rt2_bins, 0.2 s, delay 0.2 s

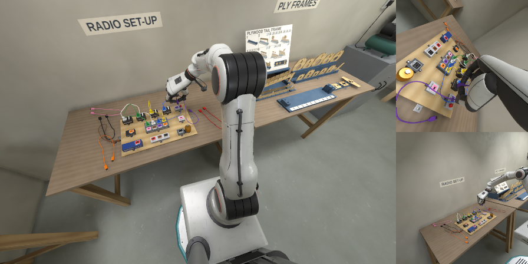R 677 107 145, 27 6 -96, -6 100 4, 0, tips 25 53 153, 27 81 156, 9 64 89, -14 61 80, -31 59 72. Base. Camera 13 138 715, 57 -14 -81, -25 -97 0

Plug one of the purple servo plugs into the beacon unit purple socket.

0 142 130 123 133 103 124 255 128 128 128 128 128 128 128 128 128 128 128 128 128 128 128 128 128 128
